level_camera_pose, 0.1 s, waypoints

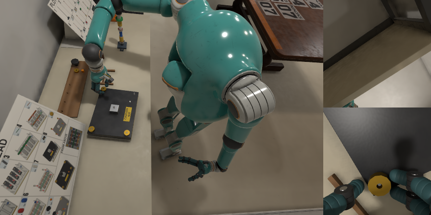R -219 718 506, 0 100 0, -46 0 -89, 30, tips 0 -24 146, 12 23 147, -12 23 147. L 245 934 149, -98 -14 -11, 17 -58 -79, 126, tips 0 75 145, 12 -74 147, -12 -74 147. Base. Camera 1544, 10 86 49, 99 -12 0
R445680376500600500454500411030t500500500i500500500m500500500 L561733287402486489517442421126t500500500i500500500m500500500 B500500500

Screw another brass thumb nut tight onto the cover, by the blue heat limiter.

R445680376500600500452500412023t500506500i500495500m500495500 L561733287402486489517441421126
